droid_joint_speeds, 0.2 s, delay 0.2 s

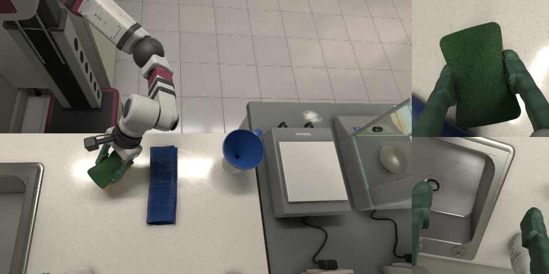R joints 105 0 17 -157 114 -152, 525 52 255, 0 0 -100, 0 100 0, 100. L joints 29 55 73 -101 86 -51, 514 335 85, 37 -44 -82, -76 -65 0, 47. Torso joints 774. Camera 717 487 796, -38 14 -92, 5 99 13

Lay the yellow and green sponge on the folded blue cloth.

[0.00, 0.00, -0.01, 0.00, -0.01, 0.00, 0.00, -0.07, 0.20, -0.25, -0.05, -0.32, 0.36, 0.54, 0.000]
